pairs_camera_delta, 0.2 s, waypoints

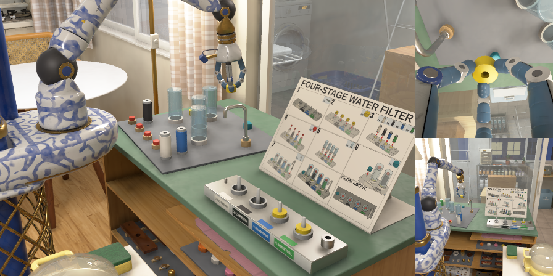R 81 -176 1640, 12 89 44, 8 -45 89, 26, tips 0 -20 146, 20 12 146, -17 10 146. Base. Camera 659, -1 -92 -38

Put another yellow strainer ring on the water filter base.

position x=+4 y=+19 z=-55 rotation rx=-0.4 ry=-0.2 rz=+0.0 grip=-14 thumb thumb_x=+0 thumb_y=+12 thumb_z=-5 index index_x=-16 index_y=-10 index_z=-8 middle middle_x=+15 middle_y=-8 middle_z=-8 | base forward=+0 left=+0 turn_left=+0.0
